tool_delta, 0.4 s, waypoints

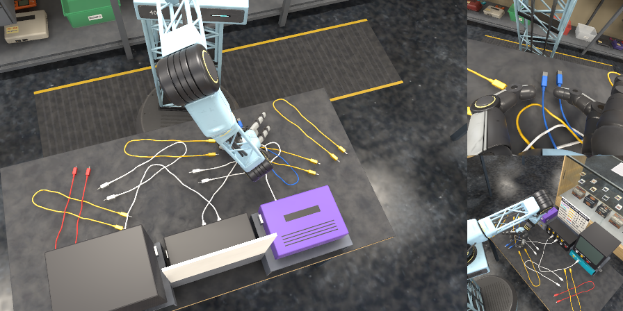R 85 1338 695, -21 62 75, 91 -15 38, 29, tips 0 -27 158, 30 125 157, 0 25 160, -30 125 157. Base. Camera 1374, 5 91 41, 100 -6 0

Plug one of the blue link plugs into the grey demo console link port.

R500500519495499504499t500499500i500500500m500500500 B500500500
